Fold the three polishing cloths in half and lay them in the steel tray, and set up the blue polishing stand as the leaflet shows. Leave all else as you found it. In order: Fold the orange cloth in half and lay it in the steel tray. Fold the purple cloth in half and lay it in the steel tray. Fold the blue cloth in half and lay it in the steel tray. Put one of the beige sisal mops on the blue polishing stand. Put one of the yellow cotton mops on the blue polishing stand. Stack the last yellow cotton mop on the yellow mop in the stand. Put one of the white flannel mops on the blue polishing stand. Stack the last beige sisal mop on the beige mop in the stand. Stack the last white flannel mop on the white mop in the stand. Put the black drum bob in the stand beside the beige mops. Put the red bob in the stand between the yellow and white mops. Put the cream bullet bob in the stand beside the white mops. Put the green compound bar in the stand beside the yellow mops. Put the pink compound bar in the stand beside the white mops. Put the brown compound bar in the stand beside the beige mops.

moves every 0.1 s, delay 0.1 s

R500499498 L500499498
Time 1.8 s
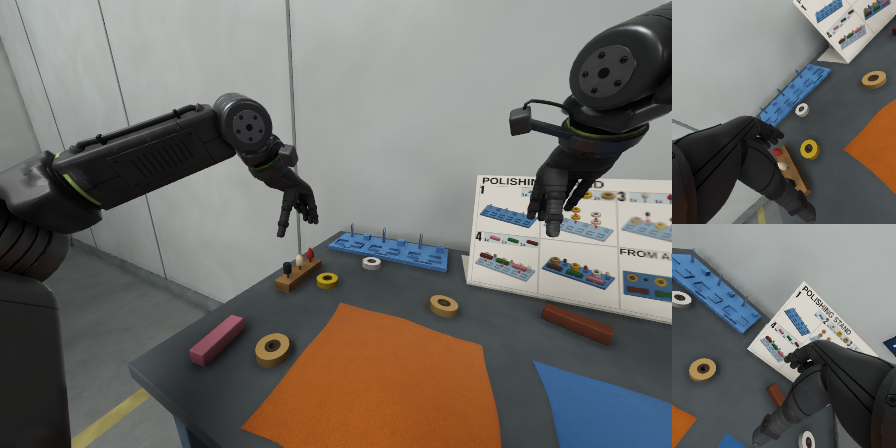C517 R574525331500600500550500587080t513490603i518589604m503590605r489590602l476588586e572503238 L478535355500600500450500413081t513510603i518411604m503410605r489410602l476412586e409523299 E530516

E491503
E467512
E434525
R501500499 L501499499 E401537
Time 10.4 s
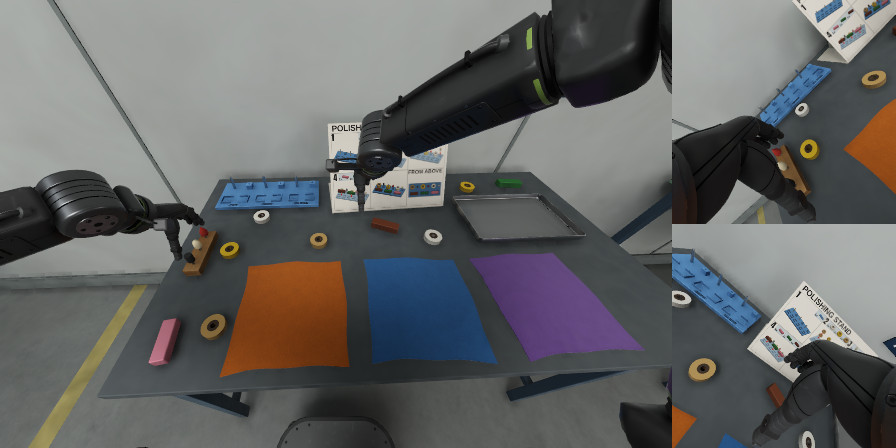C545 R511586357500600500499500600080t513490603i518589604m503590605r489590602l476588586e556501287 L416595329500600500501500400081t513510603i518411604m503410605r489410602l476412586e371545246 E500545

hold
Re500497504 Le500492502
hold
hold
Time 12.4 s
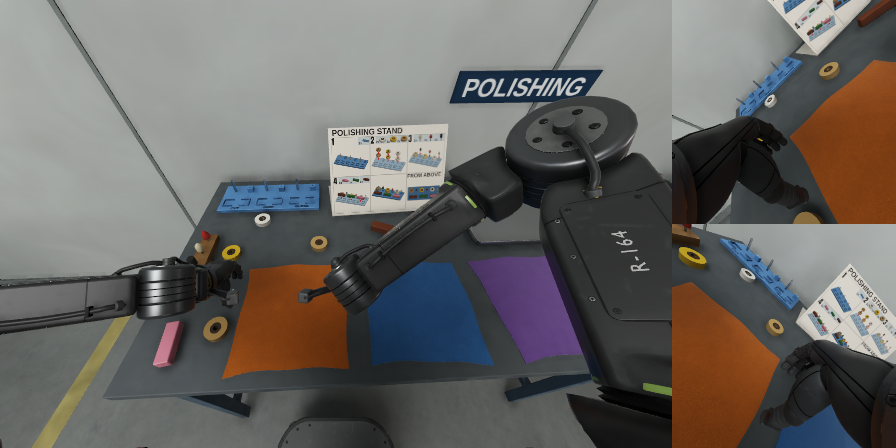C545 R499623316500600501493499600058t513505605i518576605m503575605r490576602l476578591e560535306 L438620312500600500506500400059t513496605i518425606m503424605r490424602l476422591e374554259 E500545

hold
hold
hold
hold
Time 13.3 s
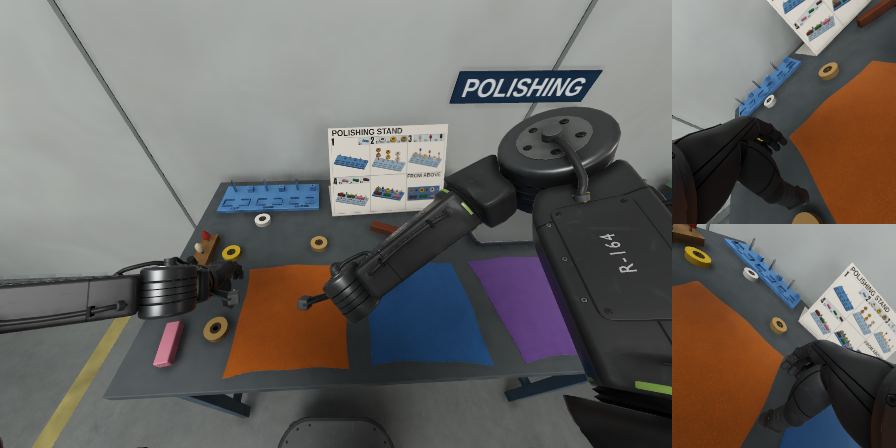C545 R499624315500600500493500600059t513503605i518576605m503575605r490576602l476578591e560536307 L439621313500600500506500400060t513497605i518424606m503424605r490424602l476422591e374554259 E500545

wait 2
R501505498 L503506497
R501510497 L505513494
R500518496 L508523492500499500500
R499522496 L510530491
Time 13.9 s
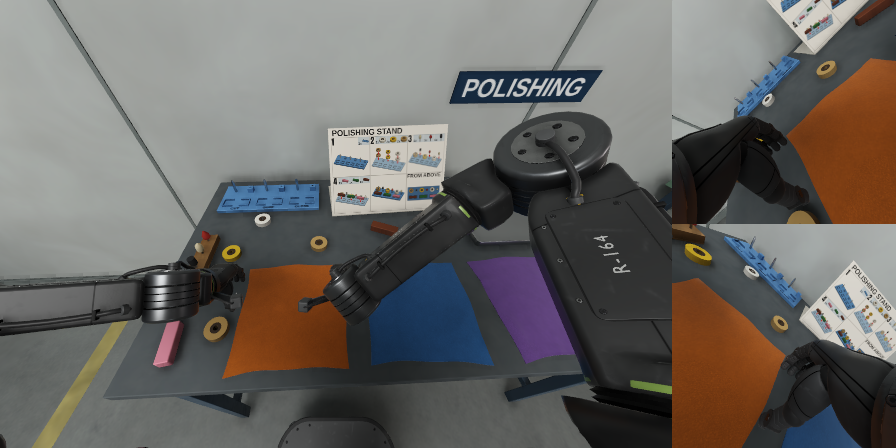C545 R499626315500600500493500600059t513503605i518576605m503575605r490576602l476578591e560537307 L439623312500600500506500400060t513497605i518424606m503424605r490424602l476422591e374554260 E500545

R499527495500499499500 L510535491501499500500
R500529496e489523504 L508535492
R500525497500500500500e490519503 L505529494
R501520498 L503521496e504515505
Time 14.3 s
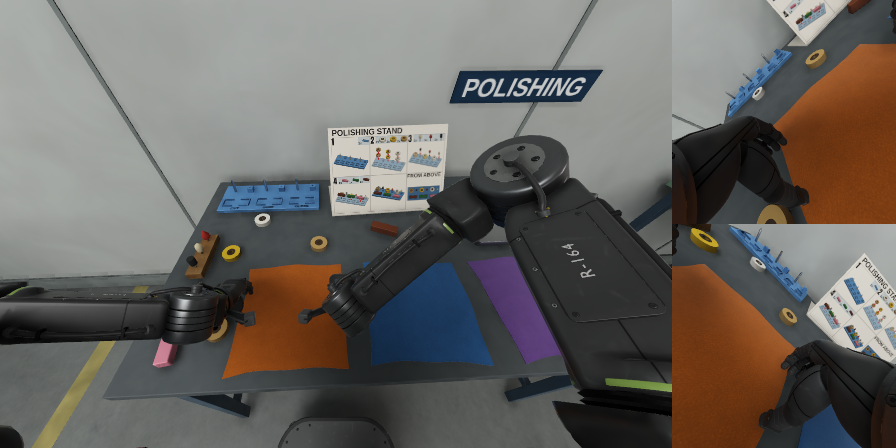C545 R498635313501600500492500600059t513503605i518576605m503575605r490576602l476578591e557544309 L442635309500600500507500400060t513497605i518424606m503424605r490424602l476422591e377559266 E500545

R501513498 L502513498
R501509499 L501509499
R501506499 L501506499
R501505499 L501505499
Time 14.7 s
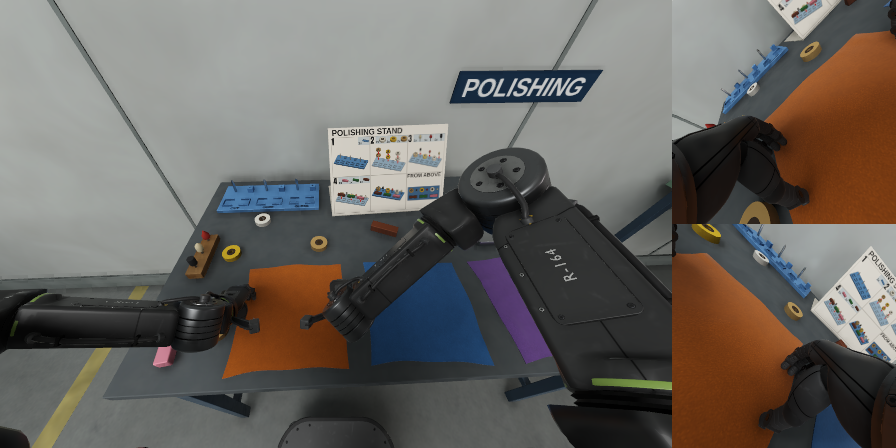C545 R498640313500600500493500600059t513503605i518576605m503575605r490576602l476578591e555549309 L443640309500600500507500400060t513497605i518424606m503424605r490424602l476422591e378563268 E500545

hold
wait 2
R500501499t500501500i500498500m500497500r500497500l501497501 Lt500498500i500502500m500503500r500503500l500503501
Rt500503500i500495500m500495500r500495500l501495501 L501500500t500496500i500504500m500505500r500505500l500505501
Lr500505500
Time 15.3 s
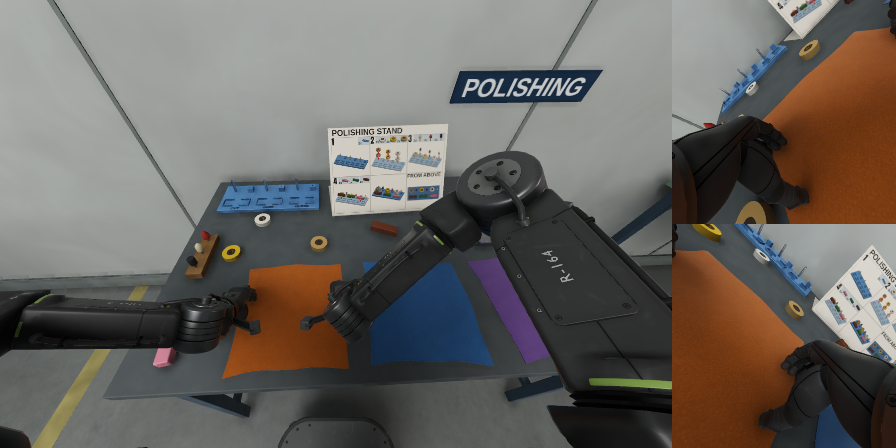C545 R498641313500600500493500600059t513503605i518575605m503575605r490576602l477577591e555550310 L443641309500600500507500400060t513497605i518424606m503424605r490424602l476423591e378564268 E500545

R501501499i500495500m500495500r500495500l500495500 Lt500496500i500504500m500505500r500505500l500505500
Rt500503500i500495500r500495500l499496500 Lt500496500i500504500m500505500r500505500l500504500
Ri500495500m500495500r500495500l500496500 Lt500496500i500504500m500505500r500505500l500504500
Rt500503500i500495500r500495500l500496500 Lt500496500i500505500m500505500r500505500l500504500
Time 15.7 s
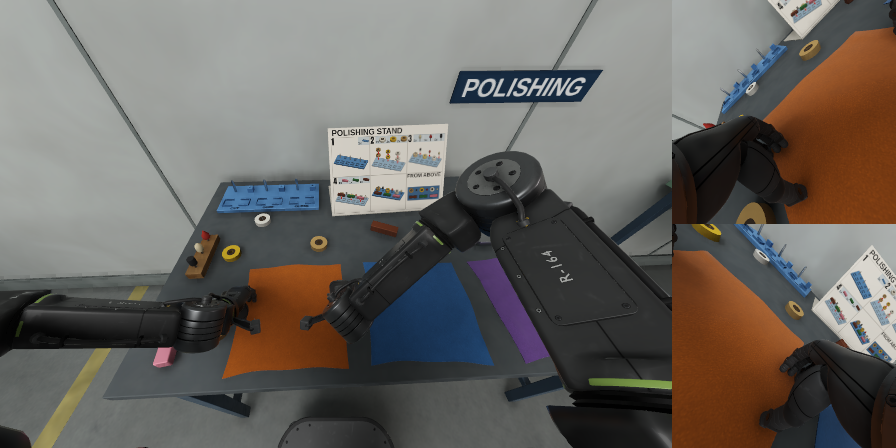C545 R498641313500600500493500600055t513504605i518569605m503574605r490569602l477570592e555550310 L443641309500600501507501400051t513493605i517430606m503428605r490431602l477430592e378564268 E500545

Rt500504500i500495500m500495500r500495500l500496500 Lt500496500i500505500m500505500r500505500l500504500
Ri500495500r500495500l500496500 Lt500496500i500505500m500505500r500505500l500504500
Rt500504500i500495500m500495500r500495500l500496500 Lt500496500i500505500m500505500r500505500l500504500
Rt500505500i500494500r500495500l500496500 Lt500496500i500506500m500505500r500505500l500505500
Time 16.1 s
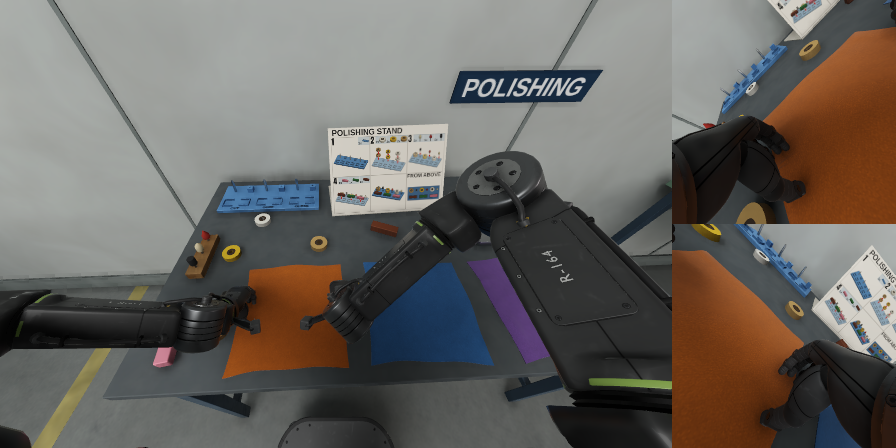C545 R498641313500600500493500600050t512506605i518565606m503572605r490563602l477565592e555550310 L443641309500600501507501400043t513489605i517435606m503430605r490437602l477435592e378564268 E500545

Ri500494500m500495500r500495500l500496500 Lt500495500i500506500m500505500r500505500l500505500
Rt500505500i500494500m500495500r500495500l500495500 Lt500495500i500506500m500505500r500505500l500505500
Rt500505500i500497499m500495500r500495500l500495500 Lt500495500i500506500m500506500r500505500l500505500
Rt500505500m500495500r500495500l500495500 L500501498t500494500i500506500r500505500l501505500
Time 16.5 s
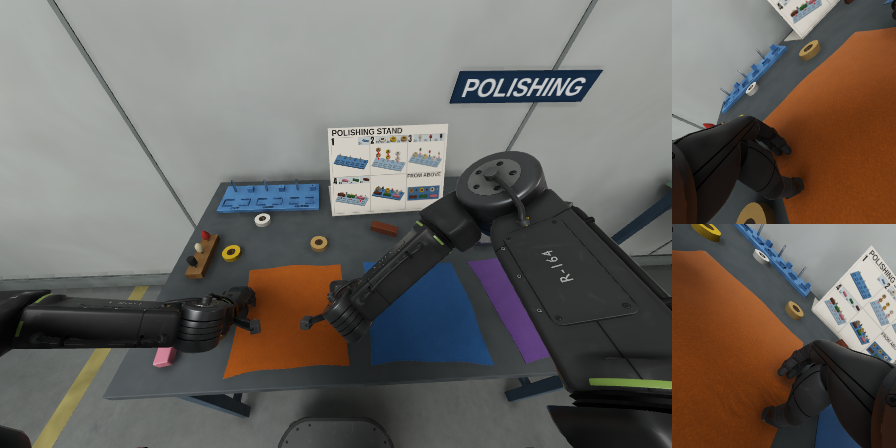C545 R498641313500600501493499600044t512509605i518563606m503568605r490557602l477560592e555550310 L443641309500600501507501400034t513484605i517442606m503433606r490443602l476441592e378564268 E500545

Rt500506500m500495500r500495500l500495500 Lt500494500i500506500m500506500r500505500l501506500
Rr500495500l500495500 Lt500494500i500506500m500503500r500505500l500506500
Rt500507500i500501500m500497500r500495500l500495500 Lt500493499i500507499m500501499r500505500l500506500
Rt500507500m501500500r500495500l500494500 L501501499t500494499i500507499r500505500l500506500
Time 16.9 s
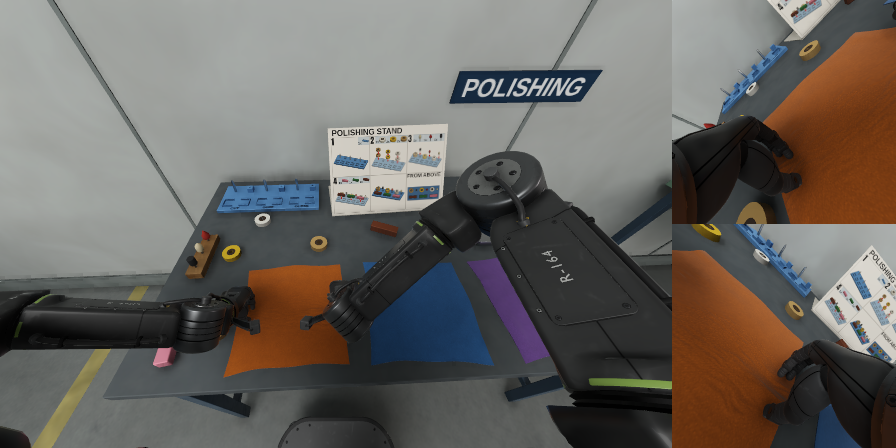C545 R498641313500600500493500600038t512513605i518561605m503567606r490551602l477554592e555550310 L442641309500600501507501400024t513479605i517449606m503435606r490450602l477448592e378564268 E500545

Rt500508500r500494500l500494500 Lt500493500i500506500r500505500l500506500
Rt500509499r500494500l500494500 Lt500494500i500504500r500505500l500506500
Rt500509499r500494500l500494500 Lt500493500i500505499r500505500l500506500
Rt501512498i500497500m500497500r500513500l499508501 Lt500491499i500505498r500506500l500505500
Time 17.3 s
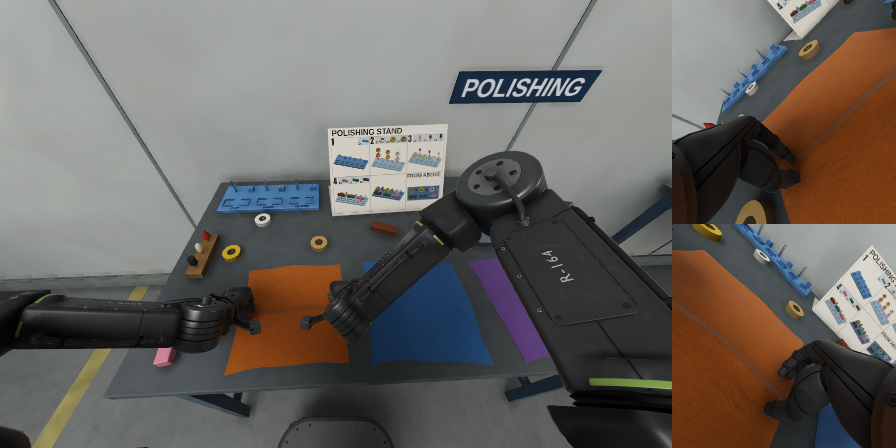C545 R498641313500600500493500600036t513516605i518562605m503568606r490544603l476546592e555550310 L443641309500600500507500400017t513476605i518456606m504435605r490456602l476455592e378564269 E500545

Rt502522493i500490498m500493498r500517500l501516500 Lt501484495i499506498m500503500r500495500l500495500
Rt503531487i500484496m500489498r500514499l501514499 Lt503471488i499512495m500508499r500494500
Rt503527487i499484495m500489497r500504499l501506499 Lt505466482i498516492m500510498r500495500
Rt502516492m500491498r500499500l500500499 Lt505471484i499518491m500509498
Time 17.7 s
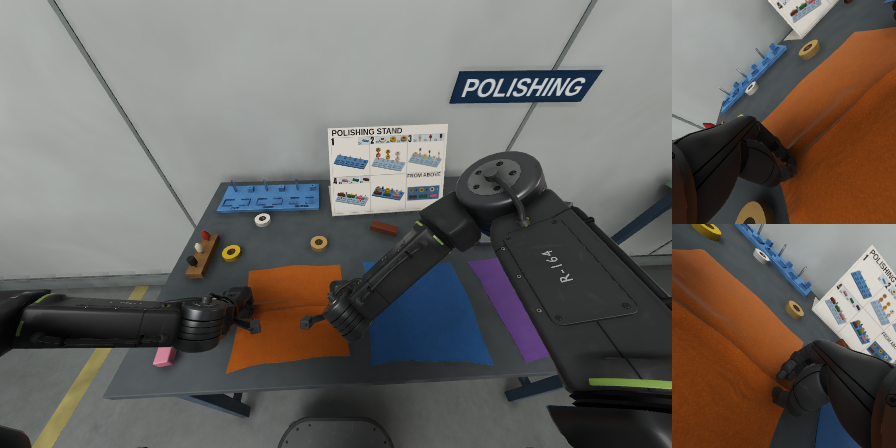C545 R498642313500600500493500600007t514538599i518552603m503563604r489557602l477558592e555550310 L443641309500600500507500400005t512466603i517460605m504438605r489455602l476455592e378564268 E500545

Rt501509496i499491497m500493499r500497500l500497500 Li499518490m500507498r500501500l501500500
Rt502509496i500489497m500495500r500496500l500497500 Lt507484491m500504499r500502500l501502500
Rt502510495l500497500
Rt499484508i501504502m500503503 Lm500504499r500502500
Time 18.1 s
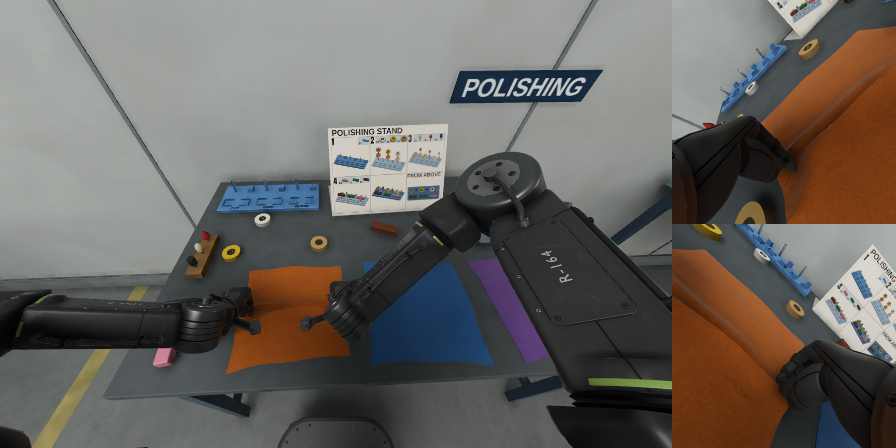C545 R498642313500600500493500600000t514546597i517550603m504553603r489555602l477556592e555550310 L443642309500600500507500400000t509451597i517468601m503445603r489455603l477453592e378564268 E500545

Rt499488508i500500502m500500503r500495500l500495500 Lt504516507i501491504m500497502l500502499
Rm500498502 Lt504511507i501494503m500502501r500506500l500506500
Rt500495504i500497501m500496501r500495500l500495500 Lm500502501
Rt501500502i500495500m500495500r500495500l501495500 Lm500503501l500504500
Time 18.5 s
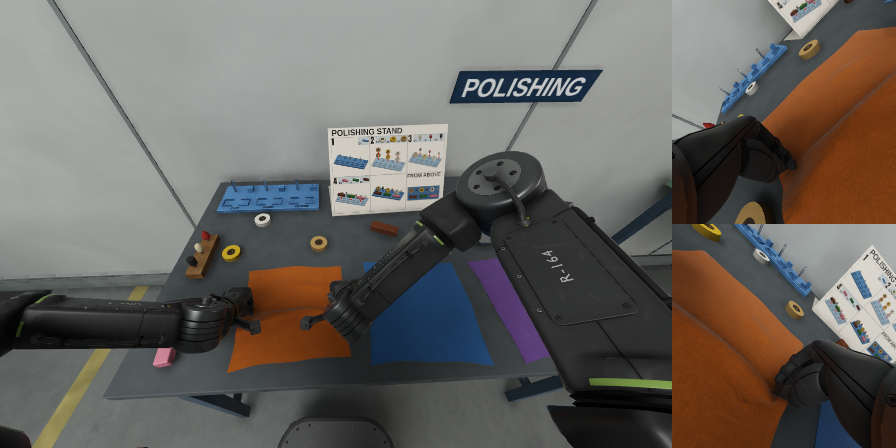C545 R498641313500600500493500600001t512538603i517550605m504552605r489550602l476552592e555550310 L443642309500600500507500400000t509458601i517464603m503445604r489457603l477456592e378564268 E500545

Rt501502501i500494500m500494500r500495500l501495500 Lt504501502m500504500r500502499
Rt501503500i500493499m500494499r500495500l500495500 Li500498501m500505500
Ri500493499m500494500r500495500l500495500 Lm500505500
Ri500492498m500494500r500495500l500495500 Lm500503500
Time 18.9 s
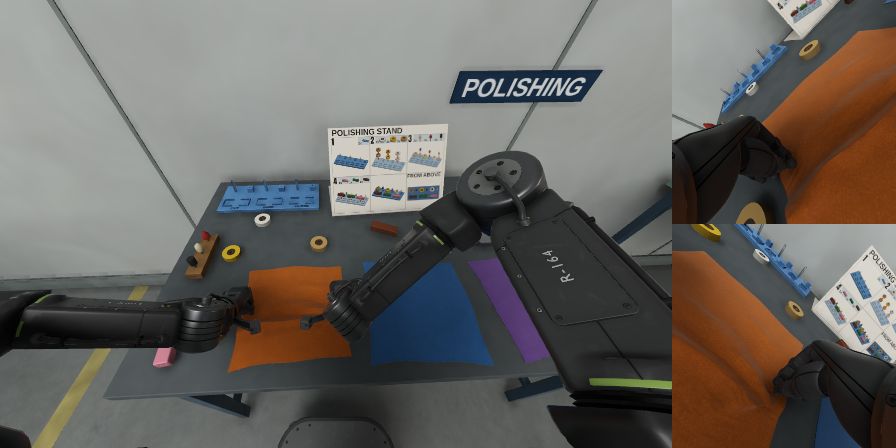C545 R498641313500600500493500600000t512539605i518546606m503547606r489544602l477546592e555550310 L443641309500600501507501400000t509457603i518462604m503447605r489462602l477460592e378564268 E500545

Rm500494500r500495500l500495500 L500500498t505492497i499505498m500504498r500498500l500498500
R501499498t502510496m500497498 L500498498t507478489i498513493m500509496r500499500l500499500
R501498498t504524490i498487495m500494496 L501496498t509471482i498517490m501511495
R501498498t506534481i497481491m501491494 L501496499t508473484i498516491
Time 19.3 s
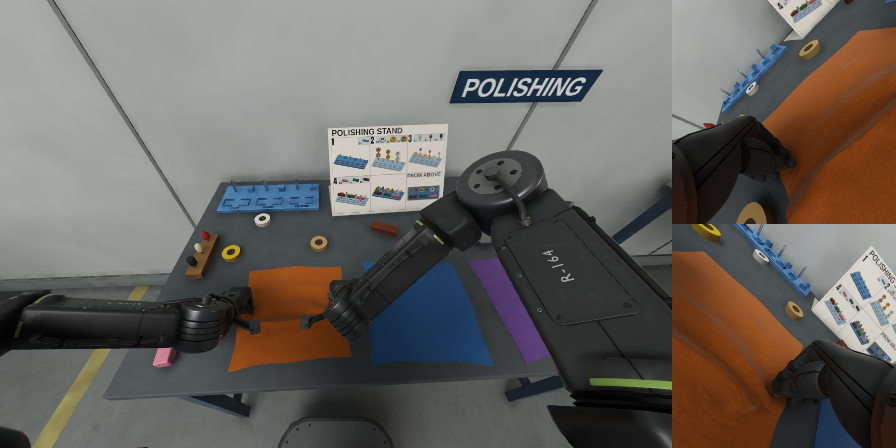C545 R498641313500600500493500600000t511538605i518543606m503544606r489538602l476540592e555550309 L442641309500600500507500400000t509455602i517463604m503448605r489461602l477459592e378564268 E500545

Rt507534480i498480490m501491495
Ri498480490 Li498513493
Rt507530482 Li498514492
Lt505499498i500501499m500506498r500497500l500497500
Rt507529482 Lt504504500i500498501m500504499
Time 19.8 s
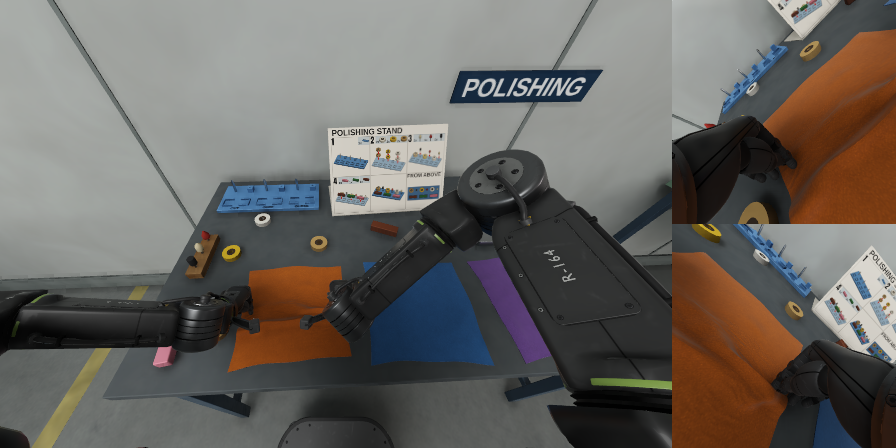C545 R498641313500600500493500600000t511545603i518541605m503544605r489538602l476539592e555549310 L442640309500600500507500400000t509451601i517464603m504448606r489461602l477459592e378564268 E500545

Lt504499497i500501500m500505499
Lt503506501i501496502m500502500
hold
Lt503505502
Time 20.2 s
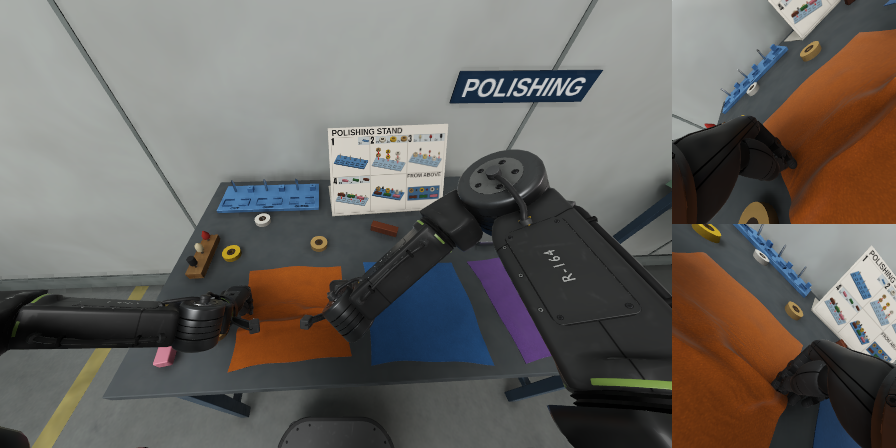C545 R498641313500600500493500600000t511545603i518541605m503544605r489538602l476539592e555549310 L442640309500600500507500400000t509455600i518464603m503449606r489458602l477456592e378564268 E500545

Li501496501
Lt502503502
hold
Li501496502m500502499
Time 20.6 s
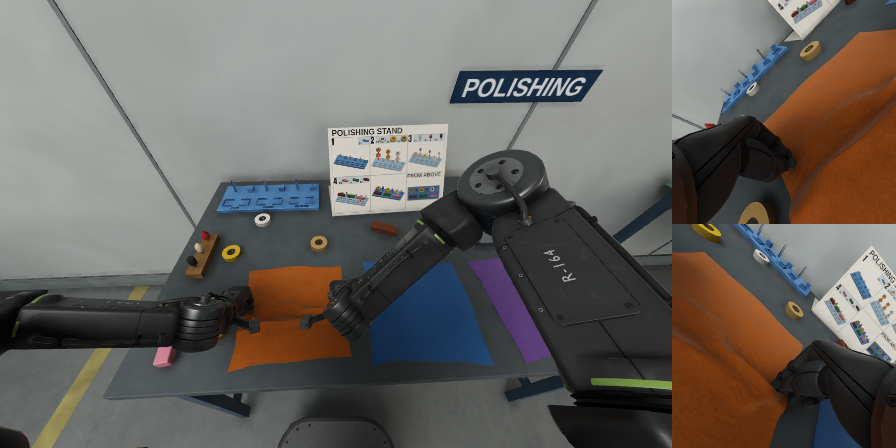C545 R498641313500600500493500600000t511545603i518541605m503544605r489538602l476539592e555549310 L442640309500600500507500400000t509457601i518463603m503449606r489458602l477456592e378564268 E500545

hold
Lt502503501
Li501498501
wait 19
Lt501503501
hold
hold
hold
Li501498501
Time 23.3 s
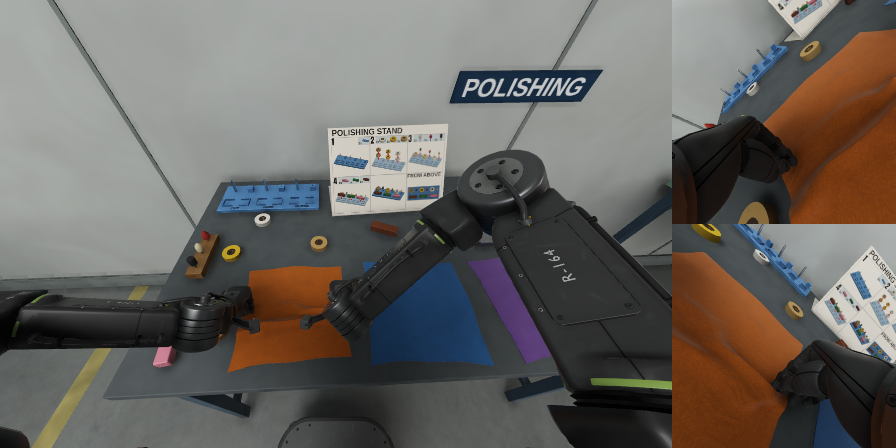C545 R498641313500600500493500600000t511545603i518541605m503544605r489538602l476539592e555549310 L442640309500600500507500400000t509459602i520460605m503450605r489458602l477456592e378564268 E500545

hold
hold
hold
Lt501501501
hold
Li500499500
Lt502501500
hold
Lt502501500
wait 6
R501493500i497483491r500501500l500501500 L501494500i501497501
R500488502t504514494i499495498m500501500r499510503l497507502 L501489500t501511503i501488503m500492501r499490503l498491502
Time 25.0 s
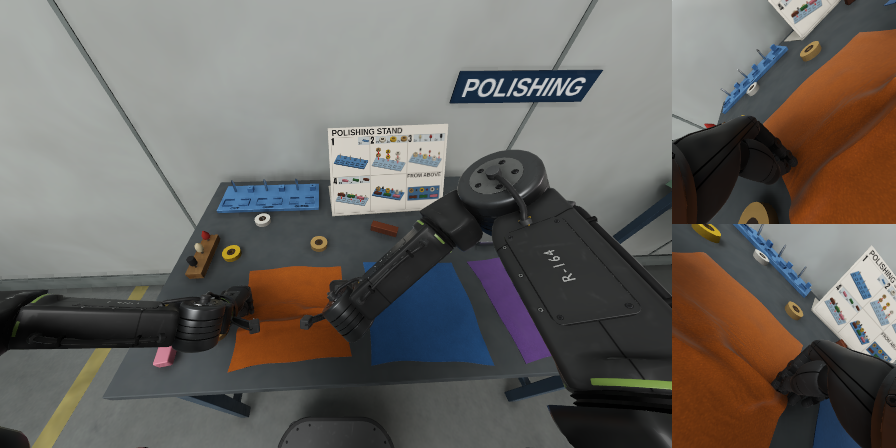C545 R498641313500600500493500600000t511545603i518541605m503544605r489538602l476539592e555549310 L442640309500600500507500400000t509460602i519462604m503451605r489458602l477456592e378564268 E500545

R500489502t501480504i500521503m499525503r497531505l495528502 L501489500t500531505i502468504m500480503r499474505l497473501
Rt501451502i502542501m499541501r499545501l498540497 Lt501549501i501452500m500468501r500458501l498462496
R501498499t502445501i500543499m500535500r501537498l503537492 Lt501542498i500462498m500469499l501471494
Ri499529496m501519498l505522492 L501499499t502525496i498478496r502481497l501482493
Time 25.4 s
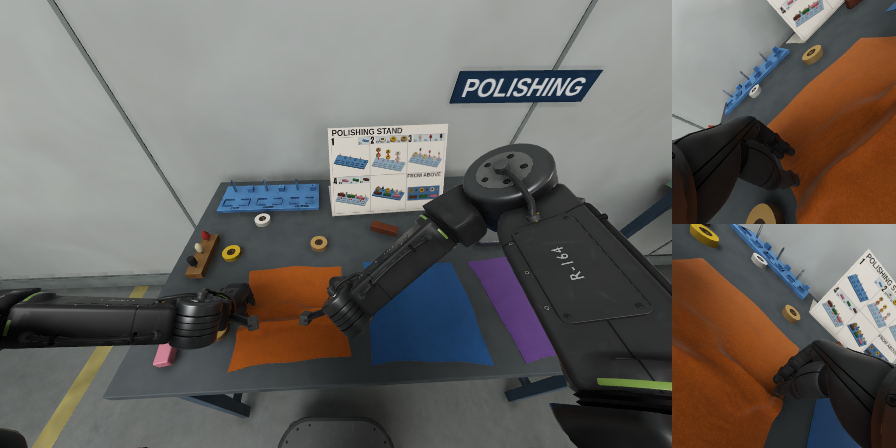C545 R498638314500600500493500600021t511529606i519560608m502566609r487566607l471564594e556547309 L442638309500600500507500400041t510487607i521436609m503432608r488433607l473431593e377563267 E500545

R501499499m501510497r502511497l503510495 Li498489497m500490498r501490497l502491495
Rm501506498l502503499 Lt501502499l502495497
Ll502498499
Rr500501499l500501500
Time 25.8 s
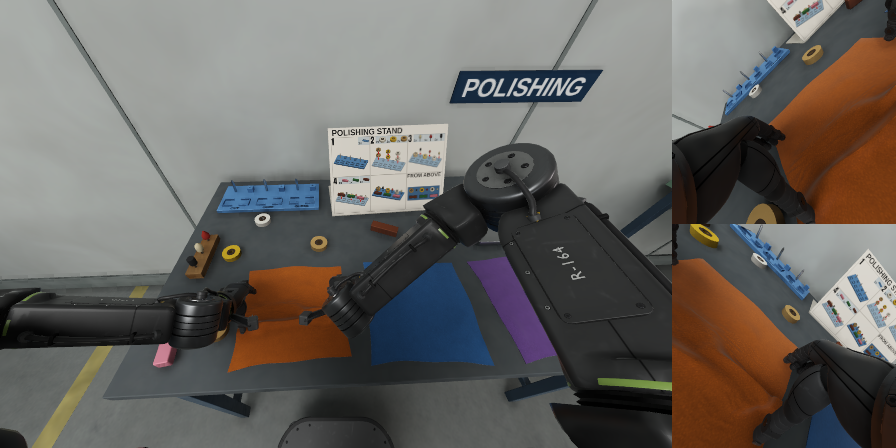C545 R498638314500600500493500600080t513491604i518588605m503588605r489589603l476587586e556547309 L443637309500600500507500400081t512511603i518413605m503411605r490411603l476413586e377563267 E500545

R500499499t500499500 Lt501500501i499500500
hold
hold
hold
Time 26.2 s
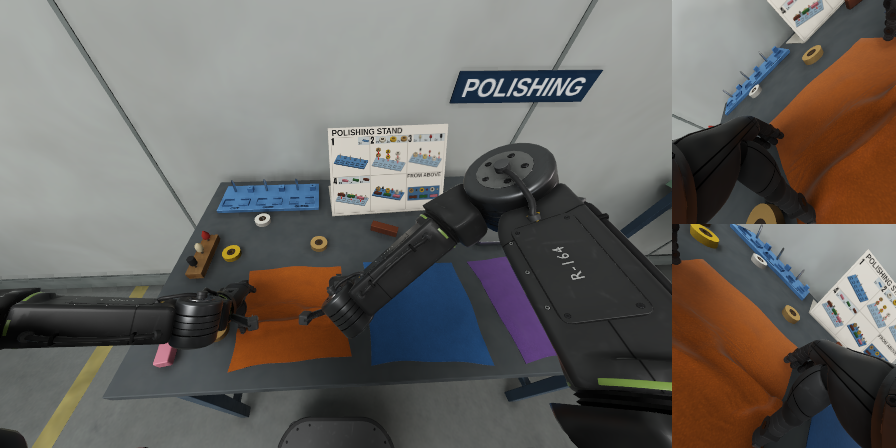C545 R498637314500600500493500600080t513489603i518589604m503590605r489590602l476587586e556547309 L443638309500600500507500400081t512511603i518411604m503411605r490410602l477412586e377563267 E500545

L501499500
R501499500 L501498500
hold
hold
R501499500
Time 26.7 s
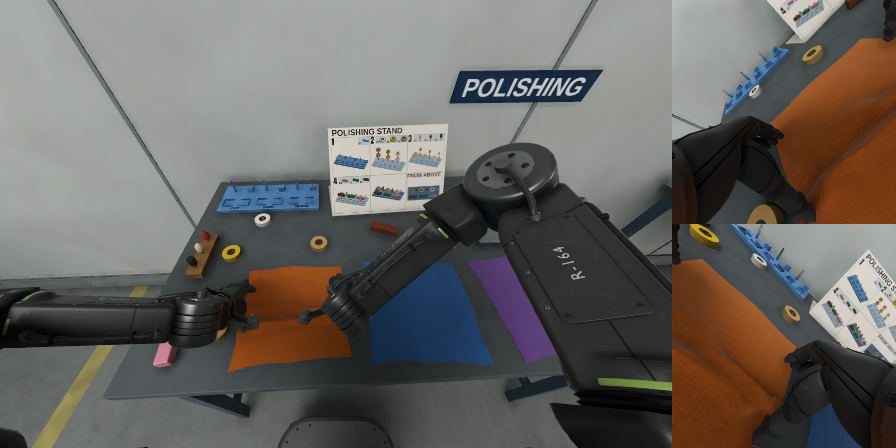C545 R498637314500600500493500600080t513489603i518589604m503590605r489590602l476587586e556547309 L443637309500600500507500400081t513511603i517411604m503411605r490410602l477412586e377563267 E500545

hold
hold
R501499500
hold
R501499500 L501498500
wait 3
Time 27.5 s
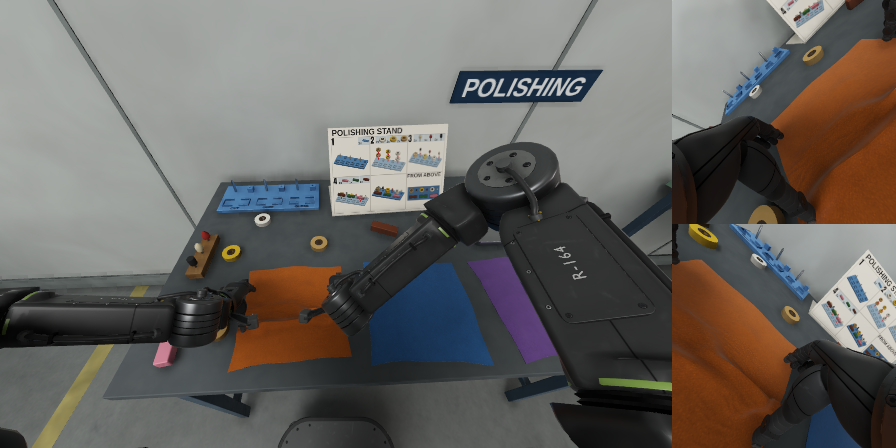C545 R498637315500600500493500600080t513489603i518589604m503590605r489590602l476587586e556547309 L443637309500600500507500400081t513511603i517411604m503411605r490410602l477412586e377562267 E500545

R501499500
R501498500
hold
hold
hold
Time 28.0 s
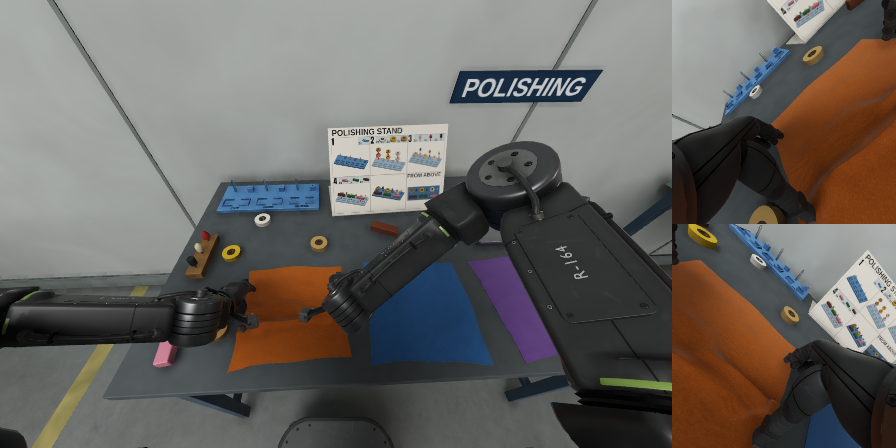C545 R498637315500600500493500600080t513489603i518589604m503590605r489590602l476587586e556547309 L443637310500600500507500400081t513511603i517411604m503411605r490410602l477412586e377562267 E500545

hold
Lm500505500r500501500
Li498500500m500522496r500517501l500506503
Li496500500m501547477r501544489l502530505
Li496500500m502545462r502553464l506551489
Li498500500m500526466r501536455l505546467
